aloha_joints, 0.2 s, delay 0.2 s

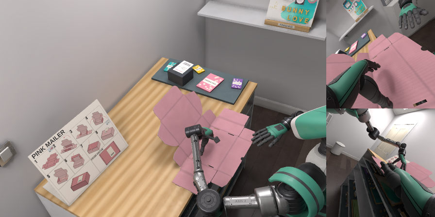R joints 8 56 -12 130 105 -49 -56, 381 -82 841, 11 52 -84, 17 83 54, 29, tips 56 104 74, 27 143 97, 4 153 102, -18 145 98, -40 123 85. L joints 86 53 -65 94 100 -71 -33, 560 165 904, -1 2 -100, -35 94 2, 96, tips 15 12 123, 21 -106 124, 4 -107 126, -13 -107 121, -28 -104 102. Torso joints 172. Base. Camera -191 916 2173, 60 -41 -69, -63 -77 -8
[1.504, 0.927, -1.143, 1.634, 1.744, -1.241, -0.579, 1.00, 0.015, 0.012, 0.123, 0.021, -0.106, 0.124, 0.004, -0.107, 0.126, -0.013, -0.107, 0.121, -0.028, -0.104, 0.102, 0.140, 0.977, -0.208, 2.269, 1.832, -0.856, -0.973, 0.31, 0.056, 0.104, 0.074, 0.027, 0.143, 0.097, 0.004, 0.153, 0.102, -0.018, 0.145, 0.098, -0.040, 0.123, 0.085, 0.172, 0.000, 0.000, 0.000]

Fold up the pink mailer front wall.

[1.498, 0.934, -1.141, 1.641, 1.746, -1.234, -0.580, 1.00, 0.015, 0.012, 0.123, 0.021, -0.105, 0.124, 0.004, -0.107, 0.126, -0.013, -0.106, 0.122, -0.028, -0.105, 0.103, -0.010, 0.927, -0.101, 2.180, 2.055, -1.017, -1.310, 0.31, 0.056, 0.104, 0.074, 0.027, 0.142, 0.097, 0.004, 0.153, 0.102, -0.017, 0.145, 0.098, -0.040, 0.123, 0.085, 0.172, 0.000, 0.000, -0.001]
